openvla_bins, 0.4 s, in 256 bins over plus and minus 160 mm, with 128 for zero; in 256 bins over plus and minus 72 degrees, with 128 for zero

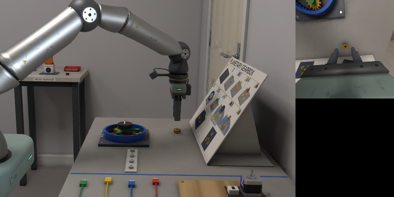R 103 60 1336, -2 97 23, -1 -23 97, 41. Base. Camera 422, 2 -97 -22

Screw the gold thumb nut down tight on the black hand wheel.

131 128 130 128 128 128 96 128 128 128
